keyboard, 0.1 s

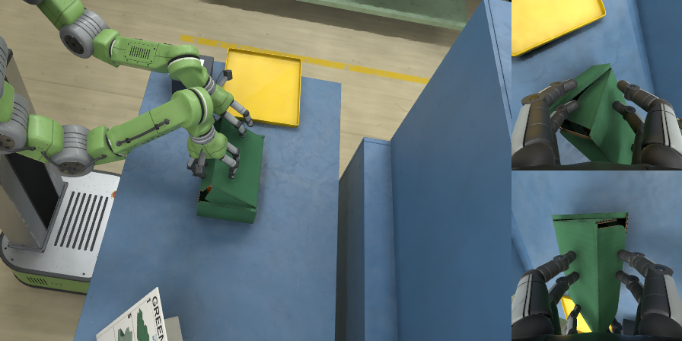R 51 1107 654, 29 96 -3, -95 29 9, 60, tips 18 -37 146, 18 38 146, -18 38 147, -18 -37 146. L 98 1124 805, 59 80 -12, 64 -55 -53, 58, tips 19 37 147, 18 -37 146, -18 -37 146, -18 34 146. Base. Camera 2064, 12 85 51, 99 -13 0

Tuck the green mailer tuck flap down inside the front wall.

R> d5 f3 s1 j2 x1 middle 0 -1 1 L> d8 r7 w5 q1 j3 ring 0 1 -1
